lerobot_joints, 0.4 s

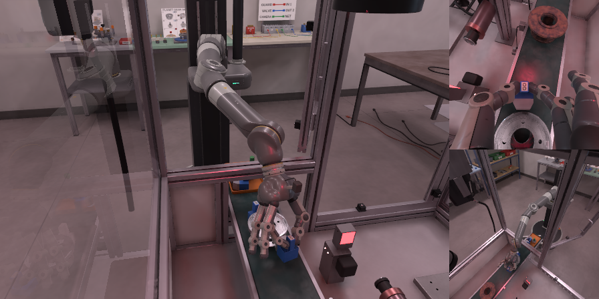R joints 16 92 71 37 107 -48 -64, 985 41 87, 60 8 -80, 18 -98 3, 9, tips 0 -17 174, 30 94 176, 0 15 177, -30 99 175. Torso joints 721. Base. Camera 1516 -245 695, -85 18 -50, 21 98 -1
{"j1.pos": 16.4, "j2.pos": 91.5, "j3.pos": 71.0, "j4.pos": 36.9, "j5.pos": 106.8, "j6.pos": -48.0, "j7.pos": -63.9, "grip.pos": 6, "thumb_x.pos": 0.0, "thumb_y.pos": -17.5, "thumb_z.pos": 174.5, "index_x.pos": 30.3, "index_y.pos": 94.4, "index_z.pos": 176.3, "middle_x.pos": 0.0, "middle_y.pos": 14.7, "middle_z.pos": 177.2, "ring_x.pos": -30.3, "ring_y.pos": 99.2, "ring_z.pos": 175.0, "t1.pos": 720.9, "forward.pos": 0.0, "left.pos": 0.0, "turn_left.pos": 0.0}

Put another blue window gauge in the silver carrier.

{"j1.pos": 15.0, "j2.pos": 93.4, "j3.pos": 71.1, "j4.pos": 34.0, "j5.pos": 107.0, "j6.pos": -47.5, "j7.pos": -65.7, "grip.pos": 0, "thumb_x.pos": 0.0, "thumb_y.pos": 8.2, "thumb_z.pos": 161.4, "index_x.pos": 30.3, "index_y.pos": 94.5, "index_z.pos": 176.3, "middle_x.pos": 0.0, "middle_y.pos": -26.3, "middle_z.pos": 152.6, "ring_x.pos": -30.3, "ring_y.pos": 99.0, "ring_z.pos": 175.1, "t1.pos": 721.1, "forward.pos": 0.1, "left.pos": 0.0, "turn_left.pos": 0.0}
